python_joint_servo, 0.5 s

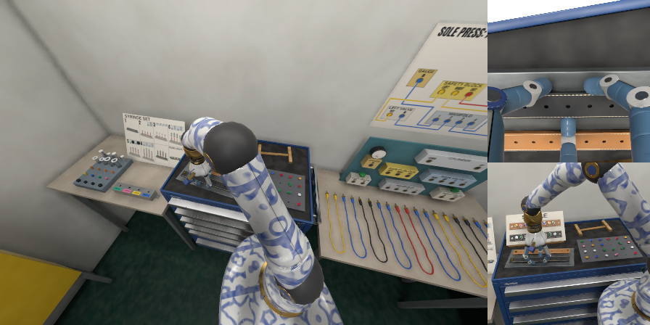R joints -38 33 -11 96 7 52 -5, 485 240 986, 1 0 -100, 88 48 0, 44, tips 0 -29 146, 25 13 145, -29 16 146. Torso joints 582. Base. Camera 18 138 1605, 66 -11 -74, -17 -99 0
arm.servo_j([-0.660, 0.568, -0.192, 1.673, 0.125, 0.909, -0.081])
arm.gripper.move(0.044)
arm.move_thumb(0.000, -0.029, 0.146)
arm.move_index(0.025, 0.013, 0.145)
arm.move_middle(-0.029, 0.016, 0.146)
torso.move(0.582)
base.move(0.000, 0.000, 0.000)

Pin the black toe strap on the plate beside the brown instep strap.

arm.servo_j([-0.657, 0.569, -0.191, 1.672, 0.127, 0.910, -0.084])
arm.gripper.move(0.051)
arm.move_thumb(0.000, -0.033, 0.146)
arm.move_index(0.028, 0.014, 0.145)
arm.move_middle(-0.032, 0.019, 0.146)
